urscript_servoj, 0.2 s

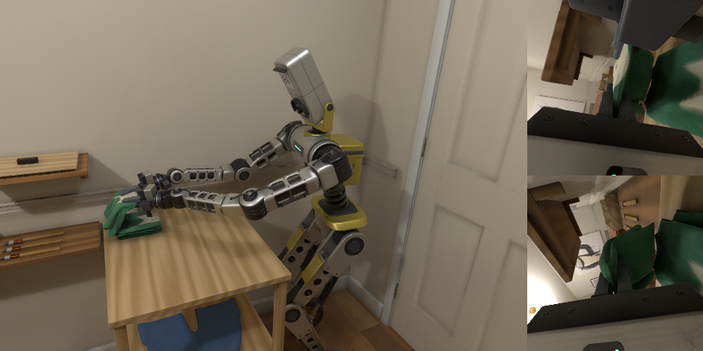R joints 55 -1 -20 44 28 -20 79, 775 -71 916, 92 32 -21, -21 -5 -98, 8. L joints 67 5 -72 45 -13 -19 -6, 755 -3 917, 93 -33 -17, -20 -5 -98, 8. Torso joints 347. Base. Camera 523 1240 1488, -20 -91 -36, -98 21 2
servoj([0.9520, -0.0236, -0.3559, 0.7759, 0.4815, -0.3436, 1.3834]) # right
rq_move(236) # right
servoj([1.1647, 0.0856, -1.2513, 0.7920, -0.2259, -0.3254, -0.0986]) # left
rq_move(236) # left
set_torso([0.347])
set_base([0.000, 0.000, 0.0000])

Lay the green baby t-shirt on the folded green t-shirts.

servoj([0.9407, -0.0226, -0.3484, 0.7978, 0.4694, -0.3573, 1.3922]) # right
rq_move(239) # right
servoj([1.1744, 0.0957, -1.2775, 0.8102, -0.1752, -0.3411, -0.1145]) # left
rq_move(237) # left
set_base([0.000, 0.000, 0.0003])
